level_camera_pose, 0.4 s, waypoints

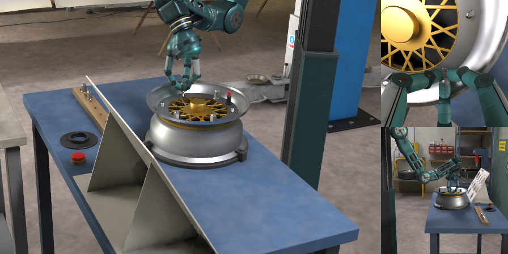R 10 673 1653, 0 100 0, -73 0 69, 8, tips 0 -12 151, 11 6 151, -11 6 151. Base. Camera 813, 2 44 90, 100 -4 0
R503668663500600500427500569008t500500500i500500500m500500500 B500500500

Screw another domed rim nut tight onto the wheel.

R502670663500600500427500569030t500527482i465480468m535480467
